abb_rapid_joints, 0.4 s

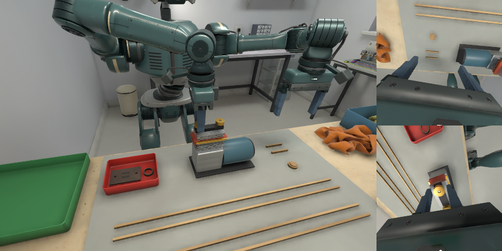R joints 117 6 -112 83 -59 76 165, 453 26 993, -1 2 -100, -99 12 1, 37. L joints 103 57 -90 93 98 -100 -151, 479 318 1013, 0 0 -100, -14 -99 0, 100. Torso joints 348. Base. Camera 869 -106 1279, -81 19 -56, 23 97 0
T_ROB_R: MoveAbsJ [117.5,6.3,-111.8,83.4,-59.1,76.1,165.0], vmax, fine, tool0;
T_ROB_R: g_MoveTo 36.7;
T_ROB_L: MoveAbsJ [102.8,56.8,-90.0,92.8,97.7,-100.5,-151.4], vmax, fine, tool0;
T_ROB_L: g_MoveTo 100.2;
Set_torso [348.0];
Set_base [0.0,0.0,0.0];

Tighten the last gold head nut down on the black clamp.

T_ROB_R: MoveAbsJ [120.8,8.2,-111.0,83.1,-56.5,79.0,163.0], vmax, fine, tool0;
T_ROB_R: g_MoveTo 76.7;
T_ROB_L: MoveAbsJ [102.9,56.8,-90.0,92.7,97.7,-100.6,-151.4], vmax, fine, tool0;
Set_base [-0.1,0.0,0.0];
